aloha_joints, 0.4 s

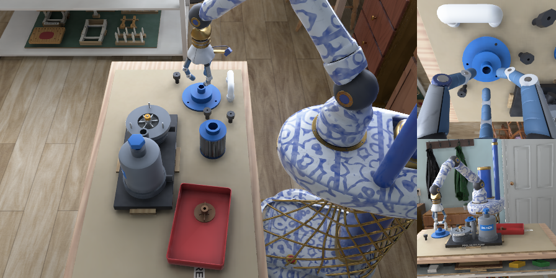R joints 32 42 14 94 -14 46 -85, 529 -190 914, 0 0 -100, 30 95 0, 43, tips 0 -30 147, 25 15 147, -26 14 146. Torso joints 581. Base. Camera 268 817 1874, 14 -60 -78, -97 -23 0
[0.564, 0.741, 0.251, 1.632, -0.238, 0.795, -1.476, 0.30, 0.000, -0.030, 0.147, 0.025, 0.015, 0.147, -0.026, 0.014, 0.146, 0.581, 0.000, 0.000, 0.000]

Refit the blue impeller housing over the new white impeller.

[0.560, 0.812, 0.245, 1.632, -0.269, 0.728, -1.506, 0.30, 0.000, -0.029, 0.147, 0.025, 0.015, 0.147, -0.026, 0.015, 0.146, 0.581, 0.000, 0.000, 0.000]
